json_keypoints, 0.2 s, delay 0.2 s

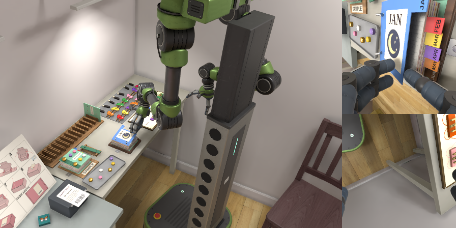R 190 -221 129, 41 0 -91, 91 0 41, 126, tips 0 -75 146, 12 74 147, -12 74 147. L 328 167 74, -17 71 -68, 15 -66 -73, 12, tips 0 15 145, 12 -13 147, -12 -14 147. Base. Camera -586 1140 1179, 47 -66 -59, -78 -62 8
{"right": {"points": [140.7, -221.1, 238.9, 122.8, -221.3, 99.6, 256.3, -221.3, 159.0], "thumb": [0.0, -74.9, 145.6], "index": [11.5, 73.7, 146.7], "middle": [-11.5, 73.7, 146.7]}, "left": {"points": [348.2, 81.3, 155.3, 330.1, 156.4, 62.1, 325.2, 177.4, 85.3], "thumb": [0.0, 15.1, 145.4], "index": [11.5, -13.5, 146.6], "middle": [-11.5, -13.9, 146.8]}, "base": [0.0, 0.0, 0.000]}

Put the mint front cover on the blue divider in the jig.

{"right": {"points": [140.6, -221.2, 239.0, 122.6, -221.3, 99.6, 256.1, -221.3, 159.1], "index": [11.5, 73.6, 146.8], "middle": [-11.5, 73.6, 146.8]}, "left": {"points": [401.3, 110.3, 211.2, 391.8, 155.2, 99.2, 385.3, 182.3, 115.2], "thumb": [0.0, 15.7, 145.4], "index": [11.5, -13.7, 146.6], "middle": [-11.5, -14.2, 146.8]}}
